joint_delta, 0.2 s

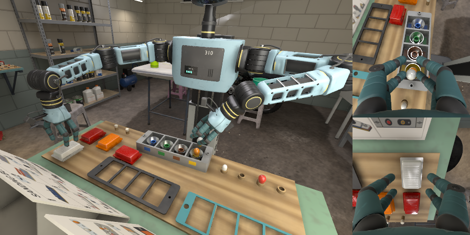R joints 83 45 -89 59 -93 84 -77, 585 -365 84, 0 0 -100, 1 -100 0, 63, tips 19 -40 131, 19 40 131, -19 40 131, -19 -40 131. L joints 98 68 -112 130 -80 42 -118, 385 101 127, 10 -60 -79, -99 -17 0, 19, tips 19 18 131, 19 -17 131, -19 -18 131, -19 18 131. Torso joints 728. Base. Camera 878 236 464, -81 -37 -47, -43 90 4

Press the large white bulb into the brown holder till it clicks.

R501501500501501502500501t500500500i500500500m500500500r500500500 L501366502465487469553499t500500500i500500500m500504499r500496499 T499
